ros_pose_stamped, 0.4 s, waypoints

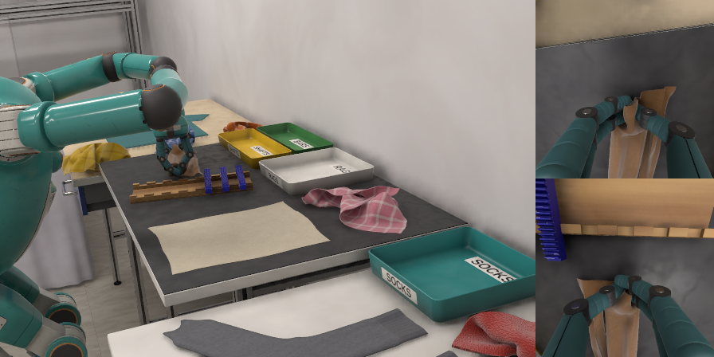R 447 -115 23, -2 0 -100, -98 18 1, 0, tips 0 -9 145, 12 -5 144, -12 5 148. L 488 87 21, -1 0 -100, 98 -18 -1, 0, tips 0 16 144, 12 1 146, -12 -1 145. Base. Camera 115 -1749 498, 32 90 -30, 93 -36 -8
right_pose: {position: {x: 0.4474, y: -0.1146, z: 0.0230}, orientation: {x: 0.641, y: -0.768, z: -0.004, w: 0.006}}
right_gripper: {position: 0.0000}
right_thumb: {thumb_x: 0.0000, thumb_y: -0.0089, thumb_z: 0.1447}
right_index: {index_x: 0.0115, index_y: -0.0053, index_z: 0.1440}
right_middle: {middle_x: -0.0115, middle_y: 0.0047, middle_z: 0.1479}
left_pose: {position: {x: 0.4881, y: 0.0869, z: 0.0214}, orientation: {x: -0.768, y: -0.640, z: 0.005, w: 0.005}}
left_gripper: {position: 0.0000}
left_thumb: {thumb_x: 0.0000, thumb_y: 0.0164, thumb_z: 0.1441}
left_index: {index_x: 0.0115, index_y: 0.0006, index_z: 0.1458}
left_middle: {middle_x: -0.0115, middle_y: -0.0008, middle_z: 0.1448}
base: {forward: 0.0000, left: 0.0000, turn_left: 0.000}

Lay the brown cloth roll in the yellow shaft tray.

right_pose: {position: {x: 0.4476, y: -0.1139, z: 0.0317}, orientation: {x: 0.640, y: -0.768, z: -0.004, w: 0.006}}
right_thumb: {thumb_x: 0.0000, thumb_y: 0.0123, thumb_z: 0.1324}
right_index: {index_x: 0.0115, index_y: -0.0176, index_z: 0.1364}
right_middle: {middle_x: -0.0115, middle_y: -0.0182, middle_z: 0.1358}
left_pose: {position: {x: 0.4878, y: 0.0868, z: 0.0316}, orientation: {x: -0.768, y: -0.640, z: 0.002, w: 0.011}}
left_thumb: {thumb_x: 0.0000, thumb_y: -0.0034, thumb_z: 0.1345}
left_index: {index_x: 0.0115, index_y: 0.0163, index_z: 0.1368}
left_middle: {middle_x: -0.0115, middle_y: 0.0128, middle_z: 0.1374}
